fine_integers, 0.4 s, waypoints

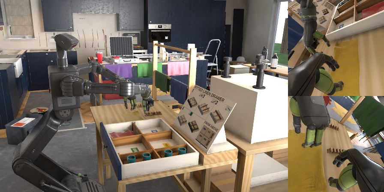R 584 -43 86, 1 0 -100, 62 79 0, 38, tips 15 20 124, 23 73 125, 6 74 126, -10 40 66, -22 39 59. L 493 74 81, 0 0 -100, -50 86 0, 38, tips 15 -20 124, 24 -74 125, 6 -73 125, -10 -40 66, -22 -39 59. Base. Camera -101 -1676 717, 36 89 -28, 93 -38 0
58433,-4312,8558,10259,29625,26,3814,1521,2030,12420,2331,7335,12503,611,7354,12565,-974,4024,6577,-2163,3939,5929,49335,7443,8111,8180,-30331,68,3839,1511,-1994,12411,2357,-7350,12513,623,-7316,12514,-1001,-4024,6592,-2156,-3931,5931,0,0,0

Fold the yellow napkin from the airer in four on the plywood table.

57637,-1321,6336,5008,31004,202,3833,1522,1997,12461,2333,7401,12482,608,7347,12569,-977,4018,6568,-2147,3941,5936,47616,4504,6086,2963,-31303,239,3833,1527,-2002,12413,2360,-7344,12515,624,-7380,12492,-1003,-4027,6608,-2126,-3868,5893,-3,-2,0
